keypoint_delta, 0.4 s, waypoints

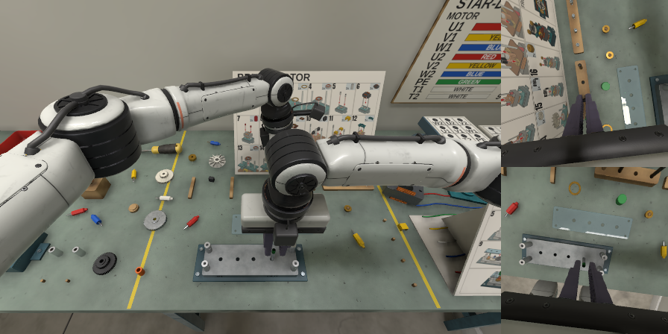R 51 442 172, 0 100 0, 100 0 0, 18. L 98 460 393, 21 98 0, 0 0 -100, 6. Base. Head 0 48. Camera 529, 0 74 67, 100 0 0

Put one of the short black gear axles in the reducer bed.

R558485482499500499499500499 L472451453500500505499500492 B499500500
